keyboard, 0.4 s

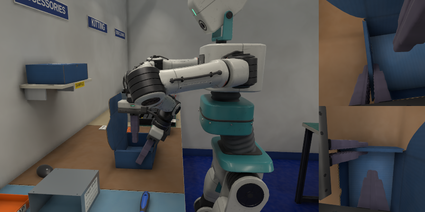R -100 341 896, 0 100 0, -98 0 20, 0. L -76 408 839, -47 88 4, 8 0 100, 8. Base. Camera 449, 0 21 98, 100 -1 0

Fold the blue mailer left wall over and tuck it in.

R> a5 f9 s49 q5 L> x8
